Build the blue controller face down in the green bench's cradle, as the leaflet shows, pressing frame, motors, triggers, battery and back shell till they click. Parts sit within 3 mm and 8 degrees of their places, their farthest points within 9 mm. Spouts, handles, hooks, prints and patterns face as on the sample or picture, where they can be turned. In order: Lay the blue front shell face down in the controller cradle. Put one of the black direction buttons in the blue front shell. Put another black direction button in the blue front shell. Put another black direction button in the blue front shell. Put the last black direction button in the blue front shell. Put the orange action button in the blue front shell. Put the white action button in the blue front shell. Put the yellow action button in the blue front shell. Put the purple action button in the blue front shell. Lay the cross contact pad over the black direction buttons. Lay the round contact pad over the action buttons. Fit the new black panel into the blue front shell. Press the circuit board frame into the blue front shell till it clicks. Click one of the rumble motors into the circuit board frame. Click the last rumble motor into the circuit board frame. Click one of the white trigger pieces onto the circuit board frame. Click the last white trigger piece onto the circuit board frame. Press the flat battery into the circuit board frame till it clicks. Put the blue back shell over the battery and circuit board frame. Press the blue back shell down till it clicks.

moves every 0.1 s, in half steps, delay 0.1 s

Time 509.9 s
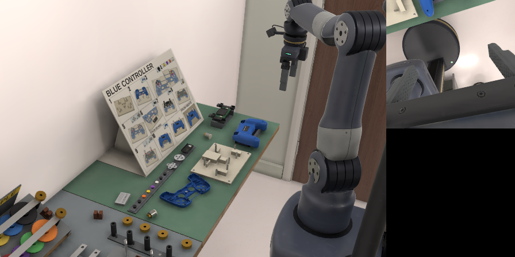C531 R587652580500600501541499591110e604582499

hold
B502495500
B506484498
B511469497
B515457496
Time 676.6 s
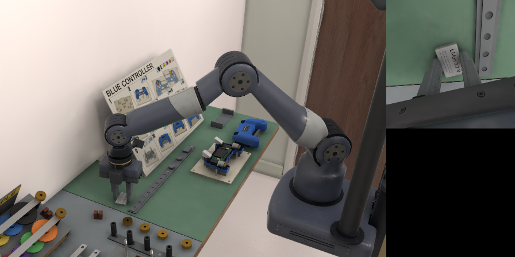C531 R462712503500600500597500477030e537617514

R503472501
R501450502
R505432504500494500500
R526418518498470501500
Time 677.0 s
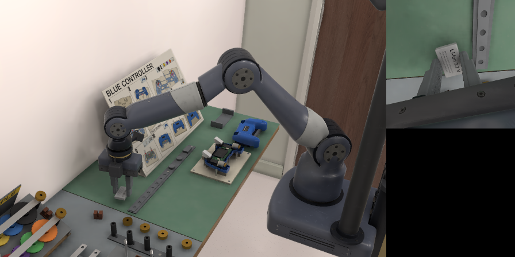C531 R462704503500600500597500477030e539615514

R551418534498444501500
R568444549500426500500
R578478553499414498500
R579496555499410498500
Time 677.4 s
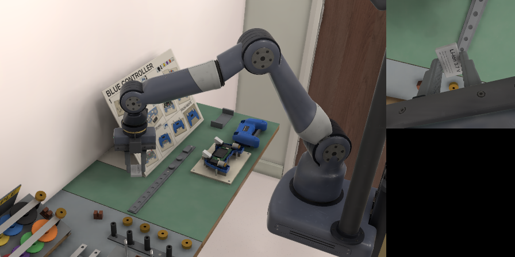C531 R474691511499600500598501522030e550603518

R580498556500408500500
R582498557500408500500
R582500557500408500500
R582500557500408500500
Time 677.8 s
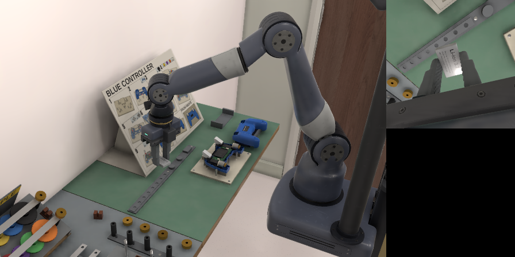C531 R491691523499600499561501579030e564593524

R580498556501408497500
R580498556501408497500
R580500556500408500500
R580500556500408500500
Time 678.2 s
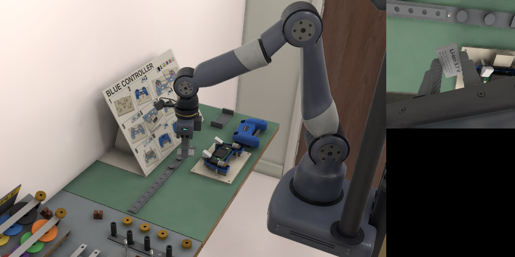C531 R508691535500600500496500600030e577587528

R579498555500410500500
R576498554500410500500
R572500551500416500500
R564504545499426498500
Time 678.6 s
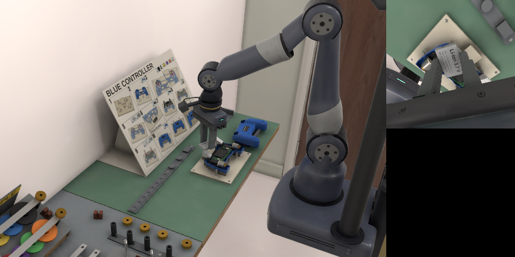C531 R525691547499600500435500576030e590584530

R552508535502442499500
R531514524502462499500
R516518512500480500500
R507512505500490500500
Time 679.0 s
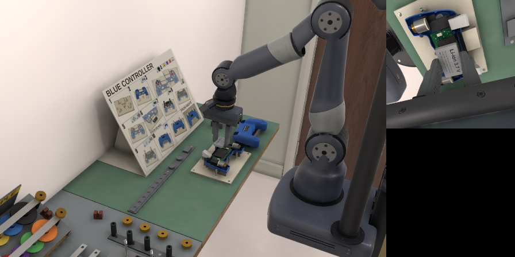C531 R535694553500600500412500547030e596583530

hold
hold
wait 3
R500502500
R498502501
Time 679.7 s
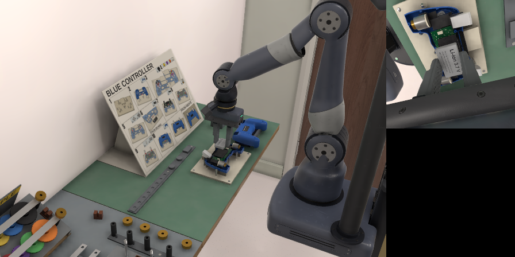C531 R535695554500600500410500544030e596583530

hold
hold
hold
R502514499
R503528501500498500500
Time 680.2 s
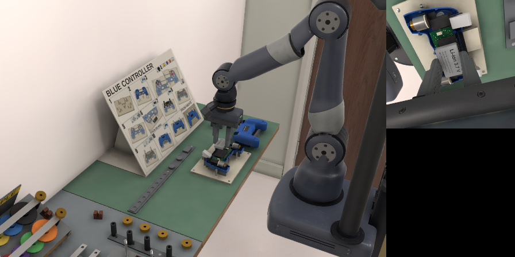C531 R535695554500600500410500544030e595583531

R503530501
R503524501
R502518499
R500514500
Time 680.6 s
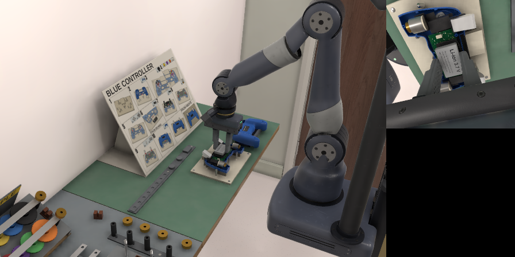C531 R535701554500600500410500544030e591584532

R500512500
R503518501
R503520501
hold
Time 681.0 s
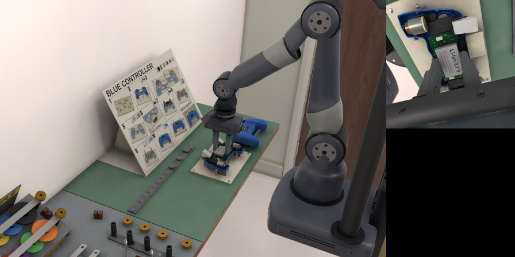C531 R535702554499600500410499544030e590584532

hold
hold
R502522499
hold
hold
R503526501
R503530501
hold
hold
R502532499
R502534499
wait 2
R503524501
R503516501
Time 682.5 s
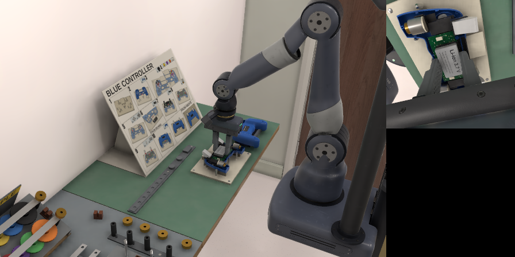C531 R535702554499600500410499544030e590584532

R503508501
R502500499
hold
R501498502
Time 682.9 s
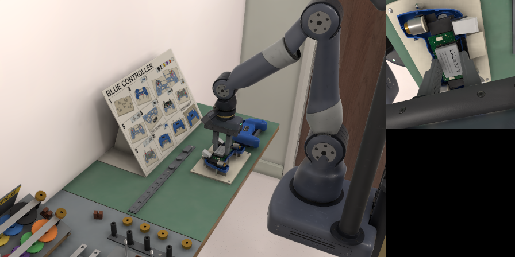C531 R535702554500600500410499544030e590584532

hold
R500500500
R502500499499500498500
R503494501501504486500
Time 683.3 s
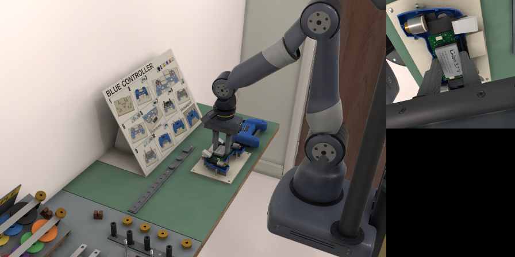C531 R535702554500600500410500544030e590584532

R505488504504508475500
R502496503504506482500
R503506501
R499506498
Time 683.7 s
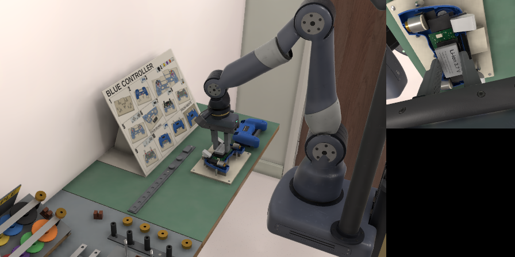C531 R535701554512599501412510547030e586585533

R496502497
R495500498
R496502500
R498502501498500505500
